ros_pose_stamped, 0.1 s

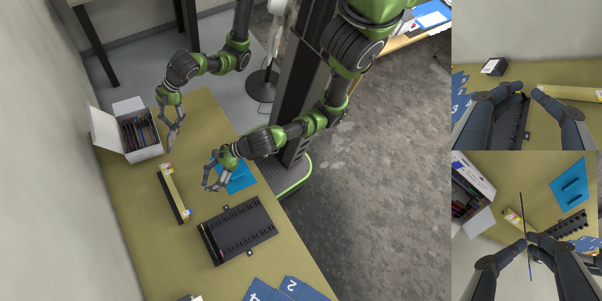R 516 -49 1044, 24 42 -87, -77 63 10, 0, tips 0 -8 144, 12 6 146, -12 7 146. L 527 207 1020, 83 22 -50, 7 -95 -31, 12, tips 0 15 145, 12 -14 146, -12 -14 146. Base. Camera 673 537 1963, -25 -38 -89, -84 55 0
right_pose: {position: {x: 0.5159, y: -0.0485, z: 1.0445}, orientation: {x: -0.402, y: 0.881, z: 0.149, w: 0.201}}
right_gripper: {position: 0.0000}
right_thumb: {thumb_x: 0.0000, thumb_y: -0.0076, thumb_z: 0.1445}
right_index: {index_x: 0.0115, index_y: 0.0064, index_z: 0.1461}
right_middle: {middle_x: -0.0115, middle_y: 0.0068, middle_z: 0.1461}
left_pose: {position: {x: 0.5275, y: 0.2070, z: 1.0196}, orientation: {x: -0.866, y: 0.045, z: -0.474, w: 0.152}}
left_gripper: {position: 0.0121}
left_thumb: {thumb_x: 0.0000, thumb_y: 0.0151, thumb_z: 0.1450}
left_index: {index_x: 0.0115, index_y: -0.0141, index_z: 0.1464}
left_middle: {middle_x: -0.0115, middle_y: -0.0140, middle_z: 0.1465}
base: {forward: 0.0000, left: 0.0000, turn_left: 0.000}

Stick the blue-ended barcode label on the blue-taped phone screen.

right_pose: {position: {x: 0.5210, y: -0.0583, z: 1.0481}, orientation: {x: -0.395, y: 0.877, z: 0.223, w: 0.158}}
right_thumb: {thumb_x: 0.0000, thumb_y: 0.0071, thumb_z: 0.1371}
right_index: {index_x: 0.0115, index_y: -0.0058, index_z: 0.1404}
right_middle: {middle_x: -0.0115, middle_y: -0.0055, middle_z: 0.1403}
left_pose: {position: {x: 0.5311, y: 0.2142, z: 1.0009}, orientation: {x: -0.828, y: 0.126, z: -0.501, w: 0.219}}
left_thumb: {thumb_x: 0.0000, thumb_y: 0.0145, thumb_z: 0.1453}
left_index: {index_x: 0.0115, index_y: -0.0145, index_z: 0.1465}
left_middle: {middle_x: -0.0115, middle_y: -0.0144, middle_z: 0.1466}
base: {forward: 0.0000, left: -0.0002, turn_left: 0.000}
